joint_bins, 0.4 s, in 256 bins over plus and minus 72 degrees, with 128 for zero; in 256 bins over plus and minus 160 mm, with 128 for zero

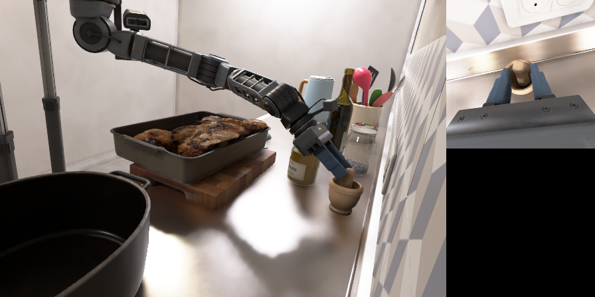R joints 9 77 90 70 139 44 -49, 905 -582 104, 52 -60 -60, -75 -67 2, 36. Torso joints 379. Camera 447 -1121 360, 27 90 -33, 96 -26 8

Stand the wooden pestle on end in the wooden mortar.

117 132 125 151 128 141 122 152 128
